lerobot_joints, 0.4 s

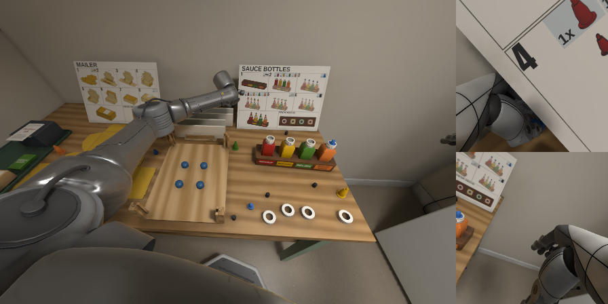R joints 52 105 -42 107 -87 59 -156, 538 -439 247, 0 0 -100, 100 0 0, 104, tips 9 -10 133, 25 112 135, 6 113 135, -11 113 131. L joints 65 38 -60 64 45 -62 54, 863 270 29, 0 0 -100, -98 -19 0, 3, tips 17 -38 134, 26 -57 136, 7 -59 135, -11 -43 68. Torso joints 694. Base. Camera 130 24 531, 62 22 -75, 33 -94 0
{"right_j1.pos": 51.6, "right_j2.pos": 105.2, "right_j3.pos": -42.2, "right_j4.pos": 107.4, "right_j5.pos": -86.7, "right_j6.pos": 59.1, "right_j7.pos": -155.5, "right_grip.pos": 100, "right_thumb_x.pos": 8.8, "right_thumb_y.pos": -10.0, "right_thumb_z.pos": 133.1, "right_index_x.pos": 24.9, "right_index_y.pos": 112.2, "right_index_z.pos": 134.9, "right_middle_x.pos": 6.5, "right_middle_y.pos": 112.7, "right_middle_z.pos": 135.3, "right_ring_x.pos": -11.4, "right_ring_y.pos": 113.1, "right_ring_z.pos": 131.3, "left_j1.pos": 64.8, "left_j2.pos": 38.3, "left_j3.pos": -59.9, "left_j4.pos": 63.8, "left_j5.pos": 44.5, "left_j6.pos": -62.2, "left_j7.pos": 54.1, "left_grip.pos": 3, "left_thumb_x.pos": 16.5, "left_thumb_y.pos": -38.3, "left_thumb_z.pos": 133.9, "left_index_x.pos": 25.9, "left_index_y.pos": -56.8, "left_index_z.pos": 135.7, "left_middle_x.pos": 6.5, "left_middle_y.pos": -58.7, "left_middle_z.pos": 135.1, "left_ring_x.pos": -10.7, "left_ring_y.pos": -43.3, "left_ring_z.pos": 67.7, "t1.pos": 694.3, "forward.pos": 0.0, "left.pos": 0.0, "turn_left.pos": 0.0}

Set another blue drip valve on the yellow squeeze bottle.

{"right_j1.pos": 51.6, "right_j2.pos": 105.3, "right_j3.pos": -42.1, "right_j4.pos": 107.5, "right_j5.pos": -86.6, "right_j6.pos": 59.1, "right_j7.pos": -155.5, "right_grip.pos": 100, "right_thumb_x.pos": 8.8, "right_thumb_y.pos": -9.9, "right_thumb_z.pos": 133.1, "right_index_x.pos": 24.9, "right_index_y.pos": 112.2, "right_index_z.pos": 134.9, "right_middle_x.pos": 6.5, "right_middle_y.pos": 112.7, "right_middle_z.pos": 135.4, "right_ring_x.pos": -11.4, "right_ring_y.pos": 113.0, "right_ring_z.pos": 131.4, "left_j1.pos": 68.6, "left_j2.pos": 42.2, "left_j3.pos": -58.9, "left_j4.pos": 68.8, "left_j5.pos": 49.6, "left_j6.pos": -66.2, "left_j7.pos": 50.4, "left_grip.pos": 0, "left_thumb_x.pos": 16.5, "left_thumb_y.pos": -41.2, "left_thumb_z.pos": 132.9, "left_index_x.pos": 24.9, "left_index_y.pos": -53.9, "left_index_z.pos": 134.7, "left_middle_x.pos": 6.4, "left_middle_y.pos": -55.2, "left_middle_z.pos": 133.9, "left_ring_x.pos": -10.7, "left_ring_y.pos": -44.3, "left_ring_z.pos": 65.2, "t1.pos": 694.0, "forward.pos": 0.1, "left.pos": 0.0, "turn_left.pos": 0.0}
